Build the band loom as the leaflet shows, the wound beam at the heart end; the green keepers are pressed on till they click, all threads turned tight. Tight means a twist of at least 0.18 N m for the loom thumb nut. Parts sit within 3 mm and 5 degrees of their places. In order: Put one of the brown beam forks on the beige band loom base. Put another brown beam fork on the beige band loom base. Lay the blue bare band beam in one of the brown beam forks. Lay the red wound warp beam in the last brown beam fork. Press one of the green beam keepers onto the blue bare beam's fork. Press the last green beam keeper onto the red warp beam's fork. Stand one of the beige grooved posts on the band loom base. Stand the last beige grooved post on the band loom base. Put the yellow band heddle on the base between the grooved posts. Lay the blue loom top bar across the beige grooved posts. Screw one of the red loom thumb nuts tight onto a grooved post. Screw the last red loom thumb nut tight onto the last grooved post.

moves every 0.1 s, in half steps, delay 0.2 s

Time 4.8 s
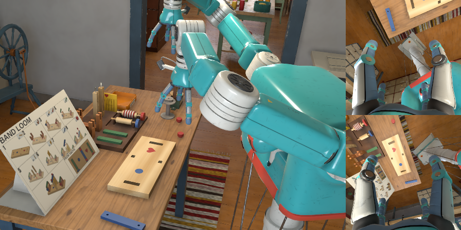C527 R503601578500600500516500401126t500427623i572500623m500572623r428500623e547581622 L514621493500600500484500599126t500573623i573500623m500427623r427500623e531581424

R496498498 B500498544
B501496551
R496498500 L498498500 B501495558
B501493565
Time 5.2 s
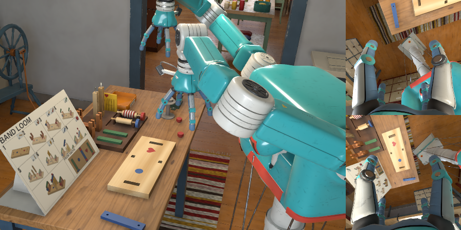C527 R497601568500600500525500403126t500427623i572500623m500572623r428500623e537581616 L515621484500600500475500597126t500573623i573500623m500427623r427500623e538581417

L496498498 B501492571
B502490578
R496500499 B502488586
B501486592
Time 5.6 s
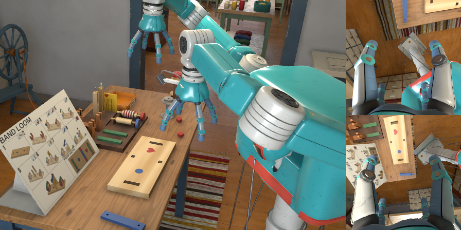C527 R487601550500600500539500408126t500427623i572500623m500572623r428500623e520581603 L518621470500600500461500592126t500573623i573500623m500427623r427500623e550581407

R497498495500498500500 B501483595
B502481598
B502479604
B502476606
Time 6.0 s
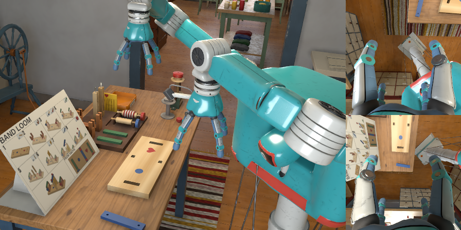C527 R479602523500600501557500418126t500427623i572500623m500572623r428500623e500581582 L525621451500600500443500582126t500573623i573500623m500427623r427500623e570581396

B502471593
B501473579
B500478567
B501481569
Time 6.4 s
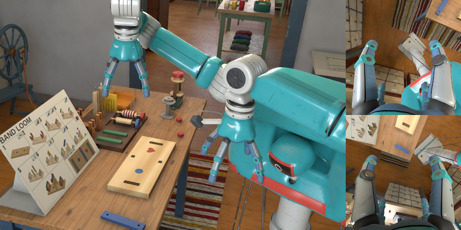C527 R475602485500600501578501437126t500427623i572500623m500572623r428500623e478581546 L539622428500600501423500564126t500573623i573500623m500427623r427500623e601581390

R502498489 B501482578
B502482582
B502485574
R498498507 B503488569
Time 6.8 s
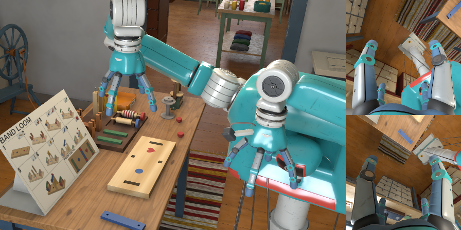C527 R479601456500600501591500459126t500427623i572500623m500572623r428500623e468581519 L556621417500600500409500542126t500573623i573500623m500427623r427500623e622581394

B504490570
B504491570
B503492568
B502494559
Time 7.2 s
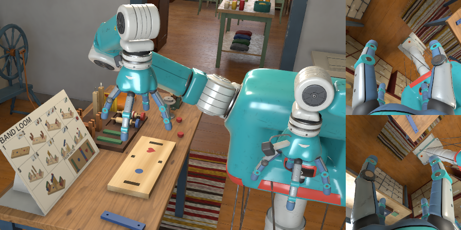C527 R485601436500600500597500476126t500427623i572500623m500572623r428500623e463581492 L568621412500600500403500525126t500573623i573500623m500427623r427500623e640581401

B502496551
B502498545
R500498500 B502499540
B501501534
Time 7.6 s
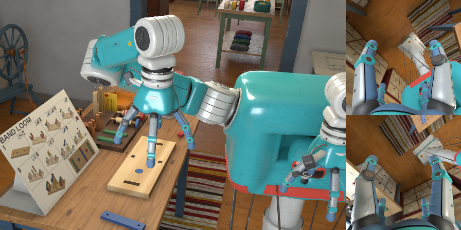C527 R498601413500600501600500496126t500427623i572500623m500572623r428500623e464581467 L583621406500600500400500505126t500573623i573500623m500427623r427500623e654581409

B501502527
R499498504500502500500 B501503520
B500504513
L499498504 B500505506
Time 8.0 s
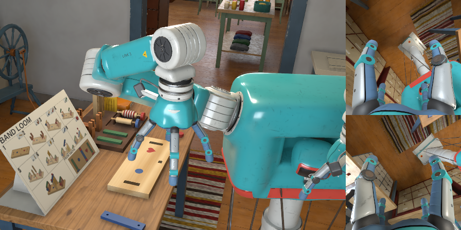C527 R505602402500600501600500507126t500427623i572500623m500572623r428500623e466581452 L591621403500600500400500494126t500573623i573500623m500427623r427500623e661581414

L497496507 B497505503
R499496506 B489505502
B480505502
B472505505
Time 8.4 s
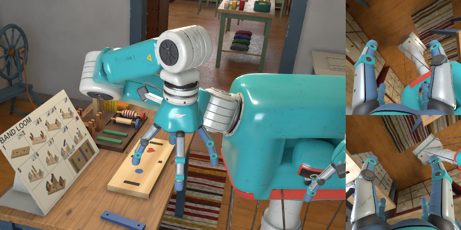C527 R507602400500600501600500508126t500427623i572500623m500572623r428500623e466581450 L592621403500600500400500492126t500573623i573500623m500427623r427500623e662581416

B465503512
B458502515
B450501516
B444501516
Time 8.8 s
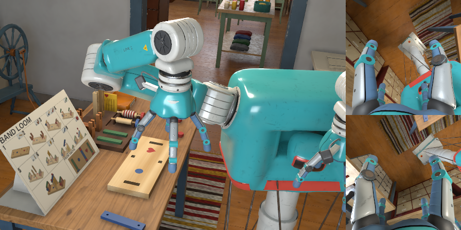C527 R504602414500600501600500506126t500427623i572500623m500572623r428500623e465581466 L590621416500600500400500495126t500573623i573500623m500427623r427500623e660580426

B439500516
B435499516
B432499516
B431498516
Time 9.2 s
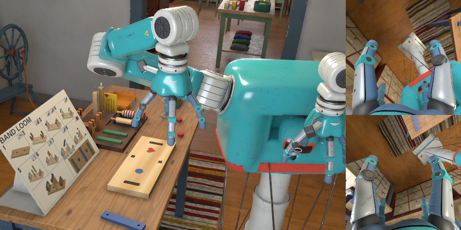C527 R504601436500600501600500506126t500427623i572500623m500572623r428500623e463581490 L589621438500600500400500494126t500573623i573500623m500427623r427500623e659580451

B431497516
B431496516
B433497509
B437497505
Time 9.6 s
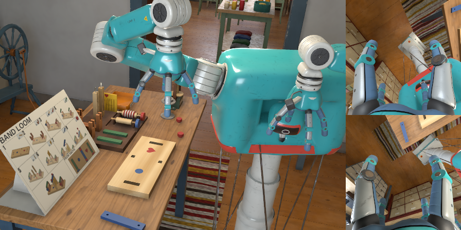C527 R503600470500600500600500507126t500427623i572500623m500572623r428500623e460581522 L588620472500600499400500493126t500573623i573500623m500427623r427500623e658578482

B442497504
B447497501
B453497499
B460498497
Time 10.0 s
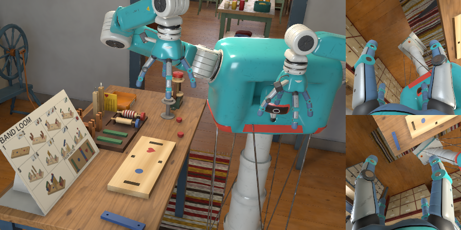C527 R501602492500600501600500509126t500427623i572500623m500572623r428500623e460582544 L587621496501600501400501491126t500573623i573500623m500427623r427500623e654581510

B468498497
B477498497
B486498497
B494498496
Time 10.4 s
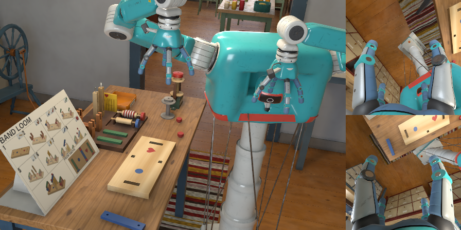C527 R500601512500600500600500509126t500427623i572500623m500572623r428500623e458582561 L586620517500600499400500491126t500573623i573500623m500427623r427500623e652581528

B499498492
B500498484
B500498475
R495500507 B501497466
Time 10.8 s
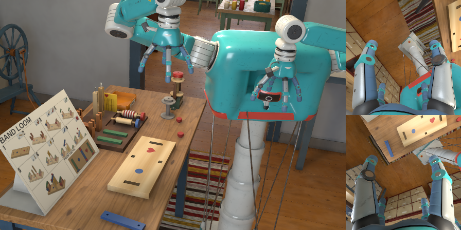C527 R500601515500600501600500508126t500427623i572500623m500572623r428500623e458582566 L586621519500600500400500492126t500573623i573500623m500427623r427500623e651581532

L493500504 B501495458
B500494450
R495504497 L495502495 B500493441
B500492434
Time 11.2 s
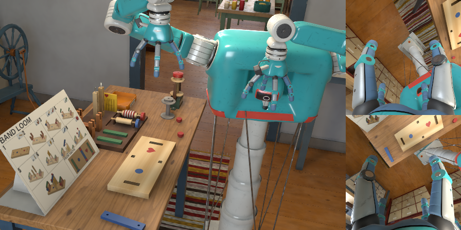C527 R493601525500600501600500499126t500427623i572500623m500572623r428500623e455582580 L578621521500600500400500501126t500573623i573500623m500427623r427500623e645581526

B500490433
L494500501 B499487430
B499485425
R497502502 B499483424
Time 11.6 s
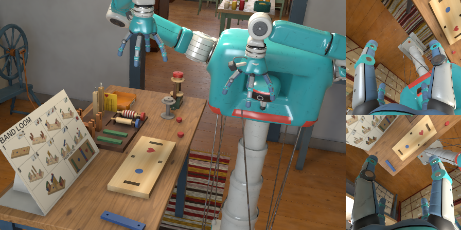C527 R480601545500600501598500479126t500427623i572500623m500572623r428500623e455582606 L563621524500600500402500521126t500573623i573500623m500427623r427500623e630581517

L496500501 B499480426
B499477427
R496502501 B500475427
B502473430
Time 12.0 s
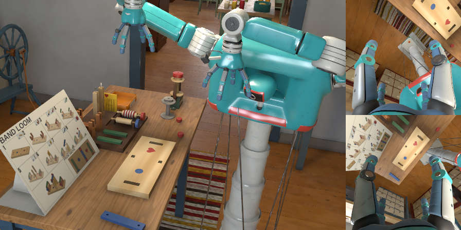C527 R472601569500600501592500460126t500427623i572500623m500572623r428500623e461582638 L549621532500600500408500540126t500573623i573500623m500427623r427500623e610581511

R496502502 B503471435
B504469446
B504467455
B505466463
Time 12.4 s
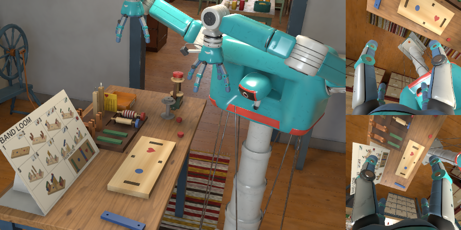C527 R469601600500600501579500439126t500427623i572500623m500572623r428500623e473582666 L534621544500600500421500561126t500573623i573500623m500427623r427500623e591581509

R498502499 B505464472
B506462487
B505460500
hold
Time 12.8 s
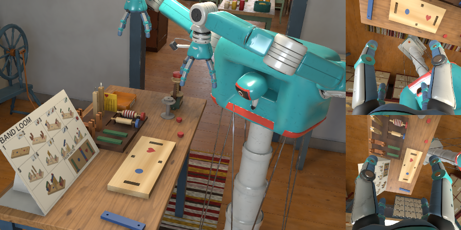C527 R470601617500600501569500428126t500427623i572500623m500572623r428500623e484582681 L527621552500600500431500572126t500573623i573500623m500427623r427500623e578581509

L499500502
R496502503
hold
hold
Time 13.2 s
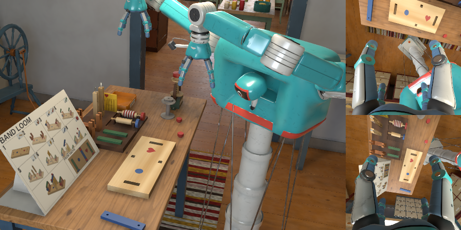C527 R470601617500600501568500427126t500427623i572500623m500572623r428500623e484582681 L526621552500600500432500573126t500573623i573500623m500427623r427500623e577581508

hold
hold
hold
B500500500 E494502
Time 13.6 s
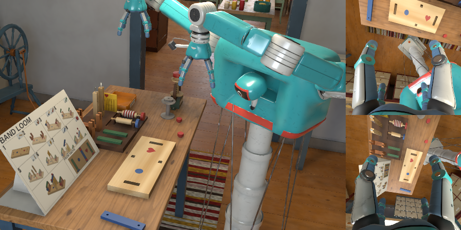C527 R470601616500600501568500427126t500427623i572500623m500572623r428500623e484582681 L526621552500600500432500573126t500573623i573500623m500427623r427500623e577581508

E473506
E443513
E416519
E407521
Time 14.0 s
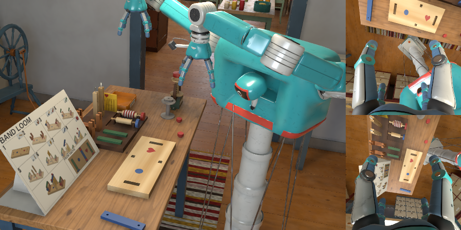C527 R470601617500600501568500427126t500427623i572500623m500572623r428500623e484582682 L526621552500600500432500573126t500573623i573500623m500427623r427500623e577581508

L492502498 E421517
L494502497
hold
R496502500
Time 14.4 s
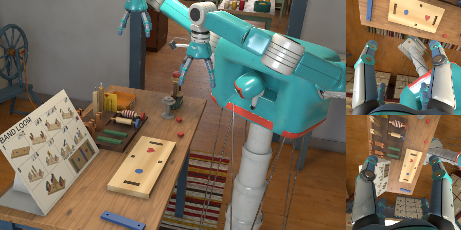C527 R470601617500600501568500427126t500427623i572500623m500572623r428500623e484582681 L526621552500600500432500573126t500573623i573500623m500427623r427500623e577581508

hold
hold
hold
hold
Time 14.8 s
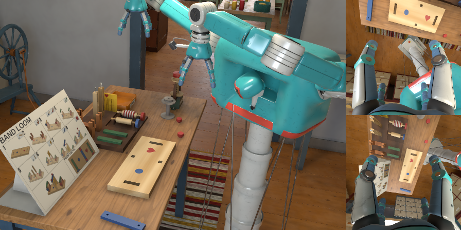C527 R470601617500600501568500427126t500427623i572500623m500572623r428500623e484582681 L527621552500600500432500573126t500573623i573500623m500427623r427500623e577581508

R480520504500502500500t500506500i494500500m500494500r506500500 L510500482
R460538505500504500500t500512500i488500500m500488500r512500500 L531500463
R442556503500506500500t500511500i489500500m500489500r511500500 L549502441
R430568501500508500500t500509499i490500499m500490499r510500499 L561502427
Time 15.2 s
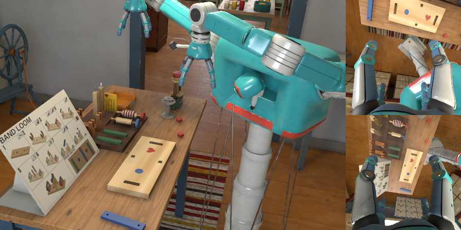C527 R469602617500600501568500427126t500429623i571500623m500571623r429500623e484582681 L528621551500600500432500573126t500573623i573500623m500427623r427500623e578581506

R424576503500508500500t500506500i490500500m500490500r510500500 L567502421
R422578507500508500500t500506500i489500500m500489500r511500500 L569500421
R420578507500508500500t500505500i488500500m500488500r512500500 L571500421
R420576507500508500500t500506500i489500500m500489500r511500500 L572500419
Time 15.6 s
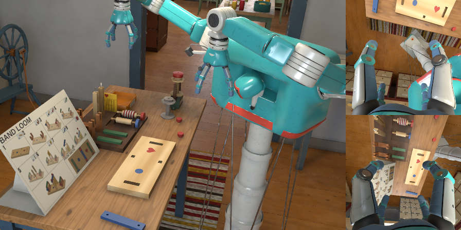C527 R455616618500600501564500423102t500442623i557500623m500557623r443500623e482586682 L541621536499600500432500573126t500573623i573500623m500427623r427500623e590582490

R422576505498510502500t500507500i489500500m500489500r511500500 L570502419e623502436
R422578505498510502500t500508500i495500500m500495500r505500500 L568502419e633494448
R422578507500508500500t500509500i495500500m500495500r505500500 L569500421e631504458
R422578507500508500500t500509500i496500500m500496500r504500500 L569500423e631516464
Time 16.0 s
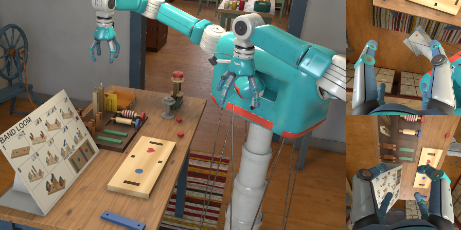C527 R439632619500600500559500419082t500449623i544500623m500544623r456500623e479591679 L558621518500600500432499573126t500573623i573500623m500427623r427500623e610583476

R424576505500508502500t500499500 L567500423
R426578505500508502500t500511498i479500495m500479495r521500495 L563500425
R444584505500506500500t500504500i499500500m500499500r501500500e483528464 L551502441
R466588503500504500500t500513497i486500496m500486496r514500496e488524476 L535500461
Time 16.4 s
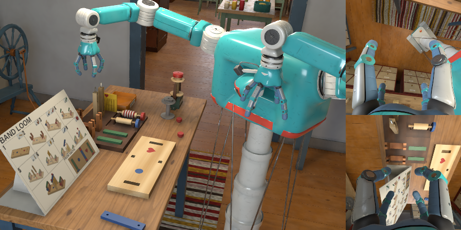C527 R423649621500600500553500415068t500458623i539500623m500539623r461500623e474598671 L574621501500600500432499573126t500573623i573500623m500427623r427500623e633584470

R482588502t500499501i509500502m500509502r491500502 L514500480
R490588500i507500501m500507501r493500501
R492590500
R494590500
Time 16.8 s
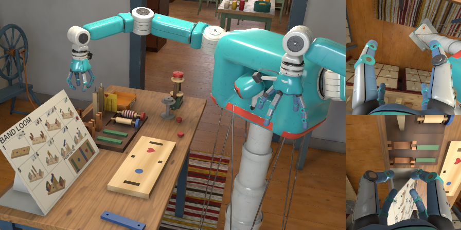C527 R415667621500600500551500414048t500467622i528500621m500528621r471500621e470605665 L583621491500600500432500573126t500573623i573500623m500427623r427500623e645586469

R496588500
R496584498
R494568498
R494548500
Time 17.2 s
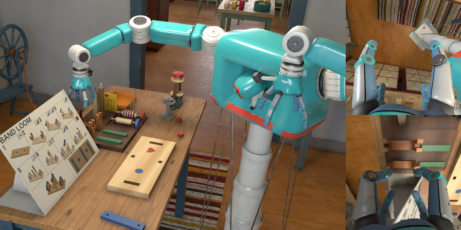C527 R415686621500600500551500414062t500462623i537500623m500537623r463500623e469614663 L583621491500600500432500573126t500573623i573500623m500427623r427500623e645586469

R494530500e498496492
R494516500e500490496
hold
R496504502
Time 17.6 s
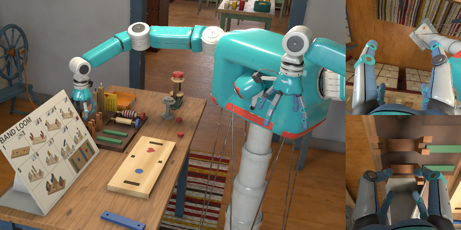C527 R415697621500600500551500414062t500462623i537500623m500537623r463500623e469620660 L583621491500600500432500573126t500573623i573500623m500427623r427500623e645586469

hold
hold
hold
R494504500
